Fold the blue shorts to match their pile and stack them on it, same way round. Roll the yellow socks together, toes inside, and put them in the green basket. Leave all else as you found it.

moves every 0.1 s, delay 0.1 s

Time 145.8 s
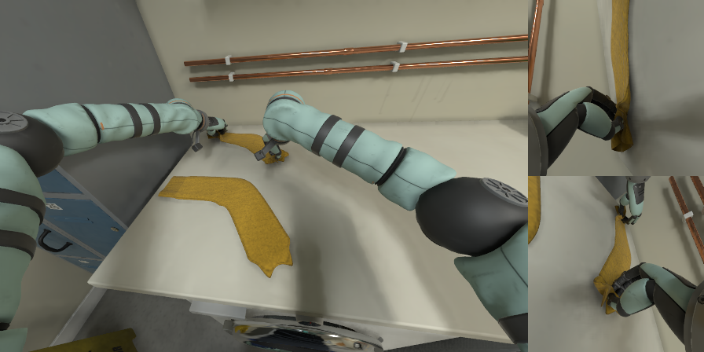C543 R504579357522597513456498590002t515537599i518551603m504553603e556548280 L449579399469576557416507446000t514461599i518449603m503448602e414525299 E515524

R499502502t498487504i500505502m500504502 L503502501t499514505i500495502m500494503
R499502502t498484504i500508502m500506502 Lt499518505i500493502m500494503
R500502502t499486504i501507503m500502502 L503501500t499516505i500494503m500498502
R500503502t499490503i501507503 L503502501t500512503i501495502
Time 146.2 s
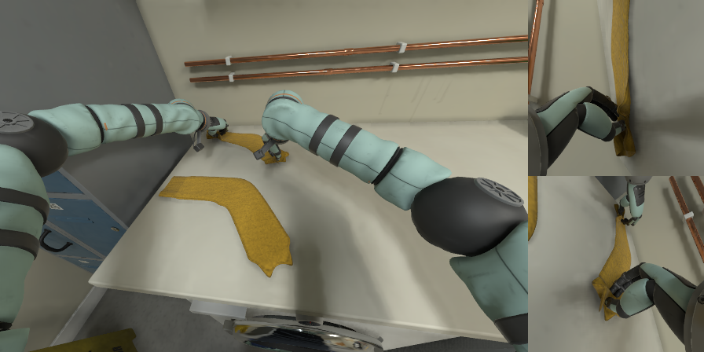C543 R503579358523597513456498590016t513526603i517552604m504557605e554548280 L450579400469576557416507446016t513473603i517446605m503443605e415525300 E515524

R499503502t500498501i501505501m500501500 Lt500501501i501499500m501500500
R499503502t502514497i500496499m500496499 L502502501t501490498i500504499m500502499
R499503502t504528490i500487495m500492497 L502502502t503479494i500510497m500506498
R499502502t506537481i499480491m500487495 L502502501t504469487i499517493m500510496
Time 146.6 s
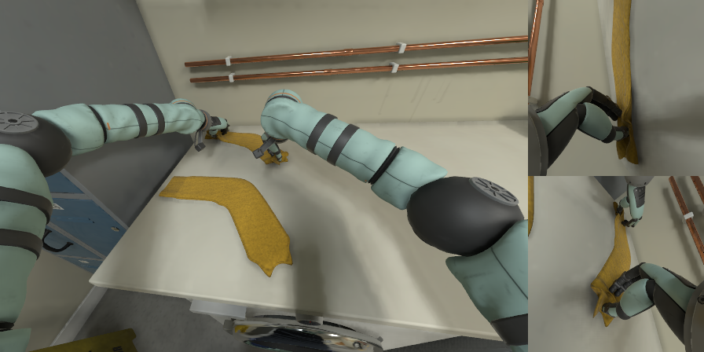C543 R503579359523597513456498590006t513533602i518549603m504554604e553548280 L451579401469576557416507446011t512470603i517449604m504445605e416526300 E515524

R500501502t504528484i499483492 L502502500t505468482i499520490m500511495
R499501502m500492497 L503500500t504474484i500518491m500509496
Rt503526485i496483493m500492497 L503500501m500506498
R500502501t504526485 L503501501t504475485i498519491
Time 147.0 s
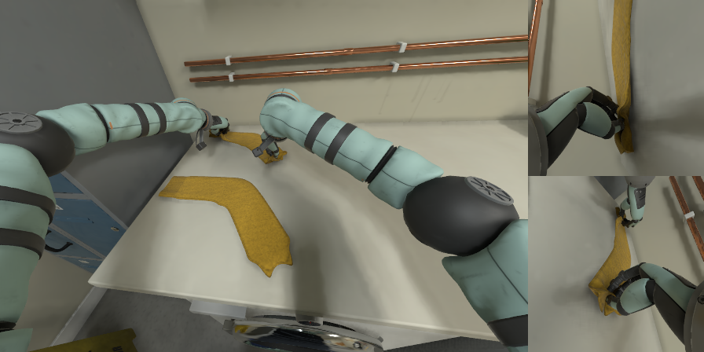C543 R502579360523597513456498590000t513536601i522545602m504550603e551547280 L452579401469576557416507446000t511462601i517451603m503454601e416526301 E515524

R500501502t505527484m500490496 L503500500t505477487i500519492
R499502502t505528483i494486493 L503500500t506478488i501518492
Ri494485493m501489496 L502501500t506477487i500520492m501505499
Rt505529483 Lt505475485i499521490m501506498
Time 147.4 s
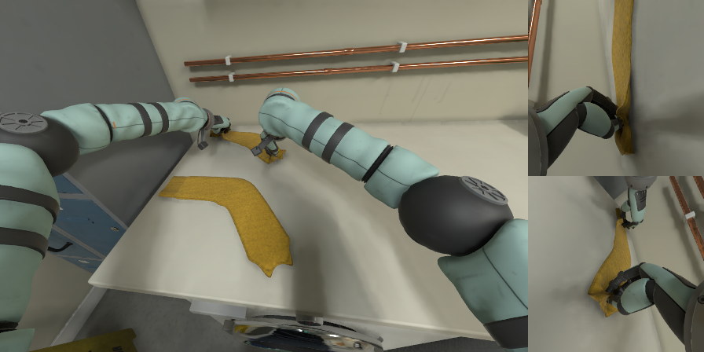C543 R502579361522597513456498590000t512536602i521544603m503549604e550547280 L453579402469576557416507446000t512462601i518451604m503453602e417527301 E515524

R501502500i495484492 Lt505473484i498522490m501507498
Ri496483491m500489495 Li498522489m500507497
Rt506530482i496482491 Lt506473483i498523489
Ri497481490 Lt506472482
Li499524488m501507497
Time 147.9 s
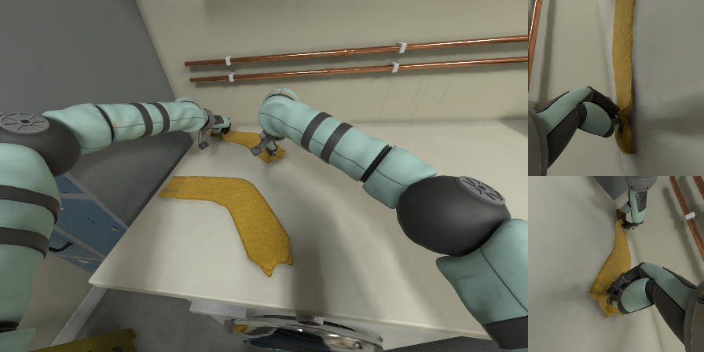C543 R502579361522597513456498590000t510537602i518546604m504549605e550547280 L453579402469576557416507446000t511462602i517451605m504455603e417527301 E515524

Rt507531481i498480489m501488494
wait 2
R501497498 L500497498m500507496
R501492496 L500492496
R501485494 L500485493
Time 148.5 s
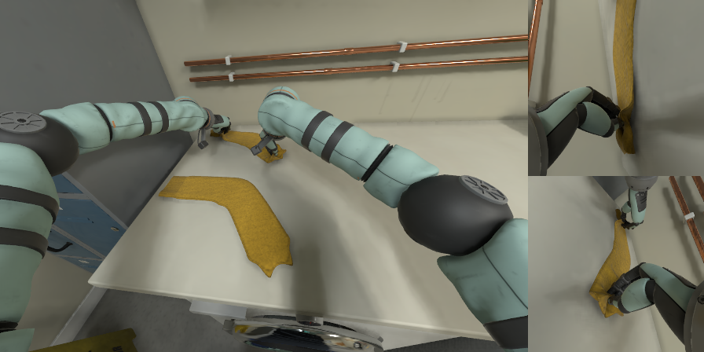C543 R502576360523597513456499590000t510537603i518546604m504549605e550546279 L453576400469576557416507446000t511462602i518451605m504455603e417525300 E515524

R501481490 L501480490
R501481486 L501480486
R501483483 L501484483
R501486480 L501487479
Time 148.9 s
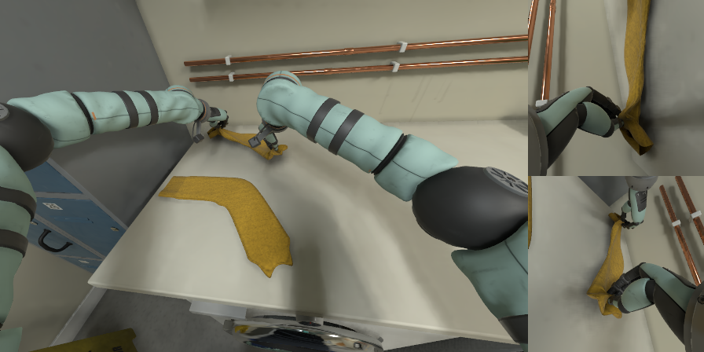C543 R502568354523597513456498590000t510537603i518546604m504549605e555543279 L453568395469576557416507446000t511462602i518451605m504455603e413519296 E515524

R500489476 L500489476
R500491472 L500490472
R500493470 L500493470
R500495469 L499495469
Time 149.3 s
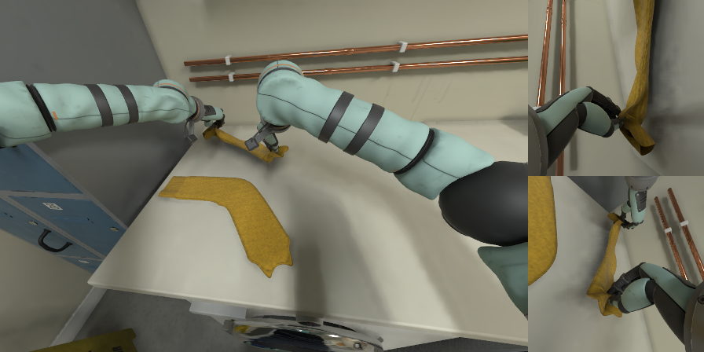C543 R502565344523596514456498590000t510537603i518546604m504549605e563542279 L453565384469576557416507446000t511462602i518451605m504455603e405514290 E515524

R499497470 L498497469
R497499471 L498498470
R497500471 L497499472
R496500471 L497501472
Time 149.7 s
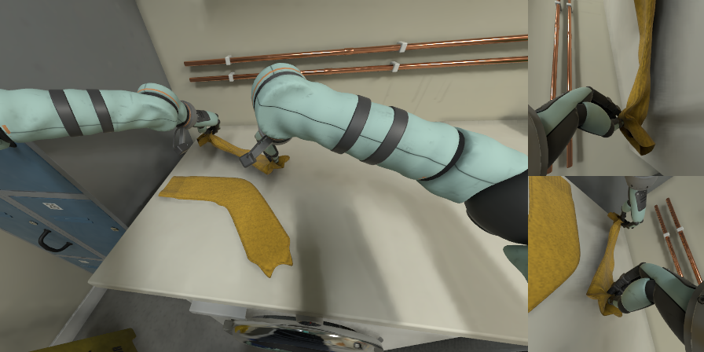C543 R500564329523596514456498590000t510537603i518546604m504549605e568541278 L451564370469576557416507446000t511462602i518451605m504455603e396514283 E515524

R496501472 L497501472
R496501472 L495502472
R495502472 L495503472
R494503472 L495503472
